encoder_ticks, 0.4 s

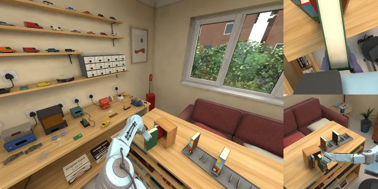R joints -78 68 -71 76 22 67 32, 565 395 173, 42 -27 -87, -55 -84 0, 30. Torso joints 537. Base. Camera 26 218 759, 85 33 -41, 37 -93 0
1156,2824,1235,2917,2304,2815,2411,30,537,0,0,2048

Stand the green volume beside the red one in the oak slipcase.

1186,2863,1250,2867,2312,2813,2432,0,537,0,0,2048
